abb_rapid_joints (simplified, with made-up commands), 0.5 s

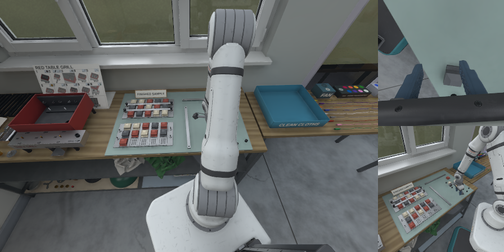R joints 32 35 130 -26 22 -57, 361 -229 80, -15 -10 -98, 77 -64 -5, 53. Torso joints 549. Base. Head -27 52. Camera -9 116 793, 55 -28 -79, -46 -89 0
MoveAbsJ [31.7,34.7,130.0,-26.4,21.8,-57.1], v10, fine, tool0;
g_MoveTo 53.3;
Set_torso [549.0];
Set_base [0.0,0.0,0.0];
Set_head [-27.1,52.0];

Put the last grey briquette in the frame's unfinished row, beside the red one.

MoveAbsJ [40.5,36.8,127.9,-33.8,21.3,-45.4], v150, fine, tool0;
Set_base [-0.1,0.0,0.0];
